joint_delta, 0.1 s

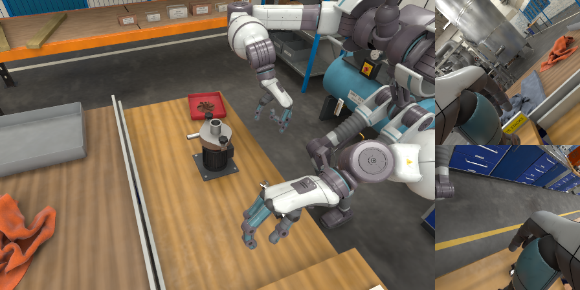R joints 120 37 -85 116 -77 66 124, 589 40 888, 26 3 -96, -59 79 -14, 53, tips 21 8 153, 21 108 155, 9 54 93. L joints 148 72 -118 102 46 -37 48, 865 480 986, 43 15 -89, -90 12 -42, 43, tips 21 -26 153, 30 -90 155, 6 -90 154. Torso joints 319. Base. Camera 1071 723 1528, -27 -68 -68, -93 36 2

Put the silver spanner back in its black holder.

R504610519587481440585500t500501500i500500500m500500500 L501500500500501498499499t501499500i500500500m500500500 B500500500
